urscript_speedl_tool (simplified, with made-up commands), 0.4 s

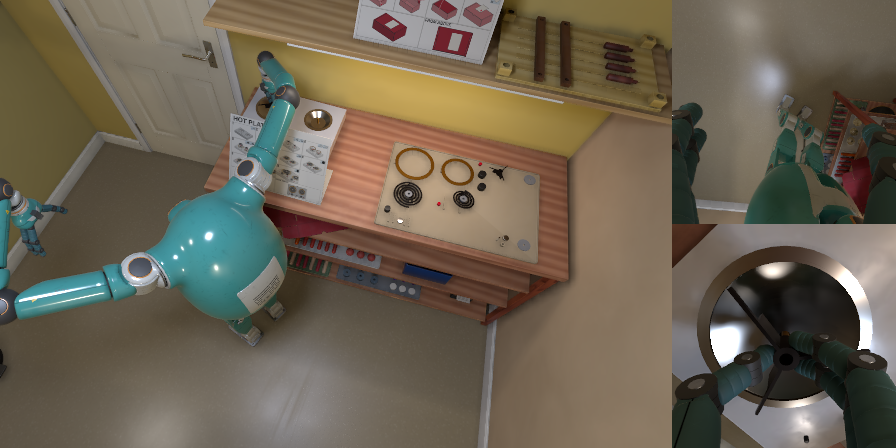R -249 1354 1340, 1 100 -2, 64 -2 -77, 11, tips 0 -15 145, 12 12 146, -12 15 147. L -853 1116 544, 0 100 0, 18 0 98, 126, tips 0 75 145, 12 -74 147, -12 -74 147. Base. Camera 2313, 3 89 46, 100 -3 0

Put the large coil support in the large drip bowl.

right: speedl(in_tool([0.000, -0.001, 0.025, 0.00, 0.00, 0.00]), a=5)
right: rq_move(255)
right: set_thumb([0.000, 0.000, 0.000])
right: set_index([0.000, 0.000, 0.000])
right: set_middle([0.000, 0.000, 0.000])
left: speedl(in_tool([0.000, 0.000, 0.000, 0.00, 0.00, 0.00]), a=5)
left: rq_move(0)
left: set_thumb([0.000, 0.000, 0.000])
left: set_index([0.000, 0.000, 0.000])
left: set_middle([0.000, 0.000, 0.000])
set_base([0.000, 0.000, 0.000])
